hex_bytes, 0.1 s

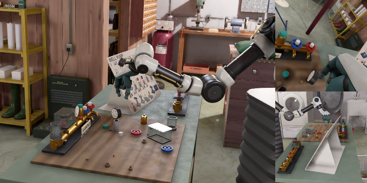R -45 443 1457, 0 100 0, -69 0 73, 16, tips 14 25 125, 15 68 125, 7 44 74, -10 40 66, -22 39 60. Base. Camera 1482, 1 28 96, 100 -4 0

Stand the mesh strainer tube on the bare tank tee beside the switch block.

800800800800800800D6780080080080080080080080080080080080080080080082982B84E
